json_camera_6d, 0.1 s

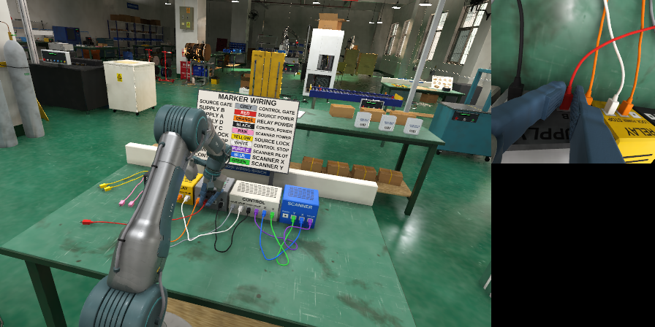R -177 161 1144, -31 84 44, -92 -38 6, 13. Base. Camera 1481, 8 -91 -41
{"arm": {"position": [-0.177, 0.161, 1.144], "rotation": [-0.213, 0.393, -0.895, -0.925, -0.376, 0.055], "gripper": 0.013}, "base": [0.000, 0.000, 0.000]}

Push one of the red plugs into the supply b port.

{"arm": {"position": [-0.177, 0.159, 1.146], "rotation": [-0.212, 0.387, -0.897, -0.924, -0.377, 0.055], "gripper": 0.023}, "base": [0.000, 0.000, 0.000]}
